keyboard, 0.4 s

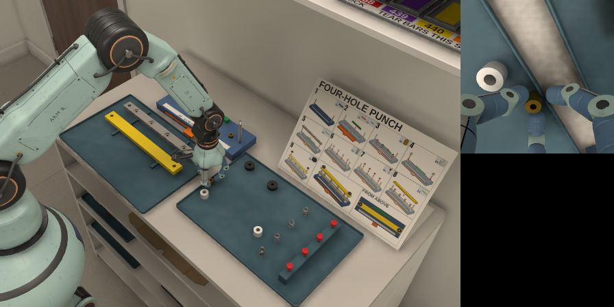R -63 1100 940, 1 100 -1, 24 0 97, 21, tips 0 -18 146, 16 10 146, -17 9 147. Base. Camera 1125, 0 73 69, 100 0 0

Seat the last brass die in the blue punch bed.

> x10 thumb 0 2 0 index -7 -5 0 middle 3 -1 -1
